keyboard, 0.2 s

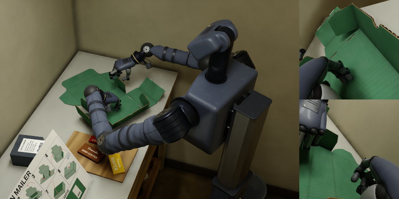R -109 1411 1660, -30 95 -8, -90 -31 -30, 24, tips 17 19 107, 16 74 108, 6 44 74, -10 40 66, -22 39 59. L -136 1468 1492, -8 99 13, -75 2 -66, 60, tips 15 -7 124, 23 -81 125, 7 -84 125, -10 -41 65, -21 -39 58. Base. Camera 1486, 3 68 73, 100 -4 0

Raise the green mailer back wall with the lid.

R> d17 r16 w3 i3 q11 l4 x1 L> x3
